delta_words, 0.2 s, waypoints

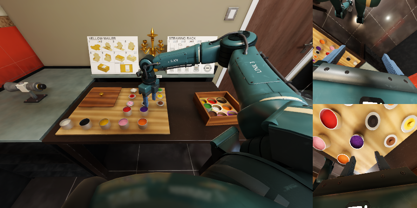R -34 376 441, 0 100 0, 58 0 81, 57. L -320 67 2, 0 100 0, -87 0 -50, 110. Base. Head -30 42. Camera 486, 0 67 74, 100 0 0

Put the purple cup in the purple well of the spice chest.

R left 37 down 21 away 4 cw 9 L right 0 tipaway 0 B500500500 E501500
